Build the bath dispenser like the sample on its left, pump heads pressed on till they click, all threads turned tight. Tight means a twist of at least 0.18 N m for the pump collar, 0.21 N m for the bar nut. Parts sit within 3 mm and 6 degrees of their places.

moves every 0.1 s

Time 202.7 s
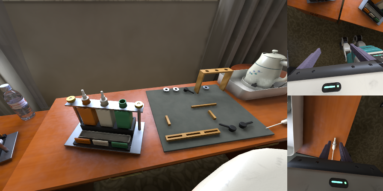C538 R659595342502600500529500404035e625527274 L406519229500600500583500556128e411480160 E466537

R499510501
R499520501500499501500e501509501
R499523501e501510501
R499521501
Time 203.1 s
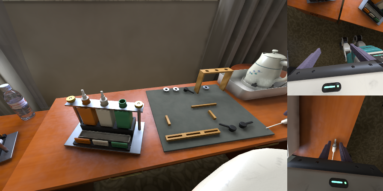C538 R659602342501600500529500404035e626529274 L406519229500600500583500556128e411480160 E466537

R499517501
R500513501
R501507500
R500502499501500500464
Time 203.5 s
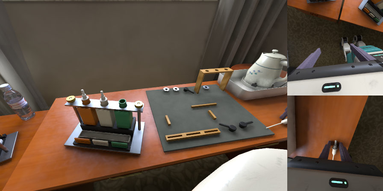C538 R659607342501600500530500404035e626531275 L406519229500600500583500556128e411480160 E466537

hold
hold
R500500501
hold
